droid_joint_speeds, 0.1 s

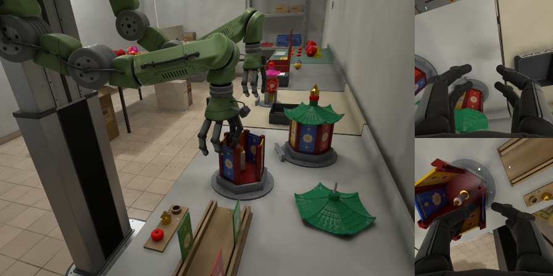R joints -18 -3 56 47 138 123 -86, 512 -55 130, 0 0 -100, -47 -88 0, 26, tips 18 -21 146, 18 21 146, -18 51 146, -18 -51 147. L joints 17 10 29 76 125 144 2, 534 325 181, 7 -2 -100, 26 97 0, 44, tips 18 30 147, 18 -30 146, -18 -30 147, -18 30 147. Torso joints 814. Base. Camera 704 -679 473, -32 84 -43, 94 33 -6

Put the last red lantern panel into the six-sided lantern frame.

[0.00, 0.00, 0.00, 0.00, 0.00, 0.00, 0.00, 0.82, 0.000, 0.000, 0.000, 0.000, 0.000, 0.000, 0.000, 0.000, 0.000, 0.000, 0.000, 0.000, 0.00, 0.00, 0.00, 0.00, 0.00, 0.00, 0.00, 0.65, 0.000, 0.000, 0.000, 0.000, 0.000, 0.000, 0.000, 0.000, 0.000, 0.000, 0.000, 0.000, 0.000, 0.000, 0.000, 0.00]
